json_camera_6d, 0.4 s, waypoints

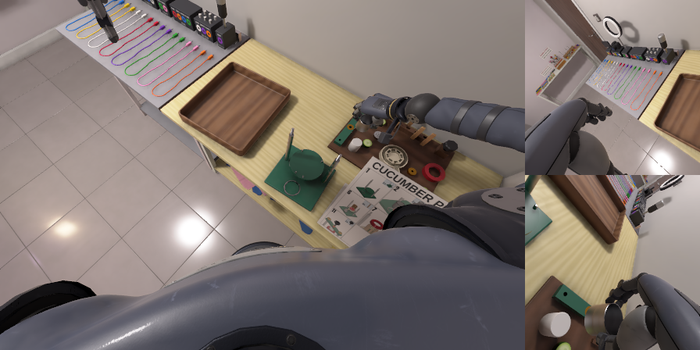R 358 -187 751, 24 17 96, -71 -65 29, 40, tips 16 19 124, 24 73 125, 6 74 125, -10 42 56, -22 42 51. L -272 -277 373, 0 40 92, 46 82 -36, 96, tips 15 12 123, 21 -106 124, 4 -106 125, -13 -107 122, -28 -104 102. Base. Head -12 66. Camera 753, 0 -41 -91
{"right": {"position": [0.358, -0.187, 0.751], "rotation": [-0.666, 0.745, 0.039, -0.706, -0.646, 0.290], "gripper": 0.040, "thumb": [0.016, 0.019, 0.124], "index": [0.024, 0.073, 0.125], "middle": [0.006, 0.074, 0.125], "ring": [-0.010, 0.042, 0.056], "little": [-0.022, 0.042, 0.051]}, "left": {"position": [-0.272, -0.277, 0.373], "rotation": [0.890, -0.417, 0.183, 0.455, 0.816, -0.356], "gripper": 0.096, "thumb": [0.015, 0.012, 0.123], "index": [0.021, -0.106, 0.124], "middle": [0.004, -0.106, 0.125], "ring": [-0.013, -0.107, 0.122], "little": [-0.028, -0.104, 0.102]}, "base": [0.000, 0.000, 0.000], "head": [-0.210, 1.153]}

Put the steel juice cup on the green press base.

{"right": {"position": [0.237, -0.156, 0.737], "rotation": [-0.662, 0.749, 0.038, -0.710, -0.642, 0.288], "gripper": 0.025, "thumb": [0.016, 0.033, 0.122], "index": [0.023, 0.067, 0.124], "middle": [0.006, 0.067, 0.124], "ring": [-0.010, 0.042, 0.056], "little": [-0.021, 0.041, 0.051]}, "left": {"position": [-0.273, -0.277, 0.373], "rotation": [0.890, -0.417, 0.183, 0.455, 0.816, -0.356], "gripper": 0.096, "thumb": [0.015, 0.012, 0.123], "index": [0.021, -0.106, 0.124], "middle": [0.004, -0.106, 0.125], "ring": [-0.013, -0.107, 0.122], "little": [-0.028, -0.104, 0.102]}, "base": [0.000, 0.000, 0.000], "head": [-0.211, 1.153]}
